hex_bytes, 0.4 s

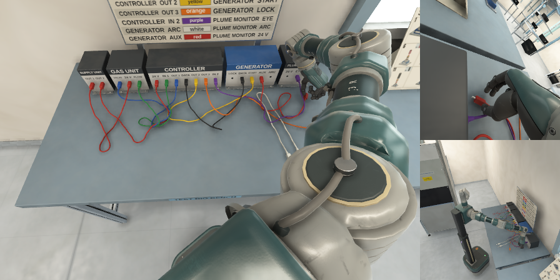R 407 605 559, 2 100 -8, 88 -6 -47, 24, tips 15 28 125, 24 66 126, 6 66 126, -10 40 66, -21 39 59. Base. Head -37 60. Camera 1440, 0 87 49, 100 0 0

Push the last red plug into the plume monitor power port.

7EA7B6880800800800C0080F801800800800800800800800800800800800800800800800800800800
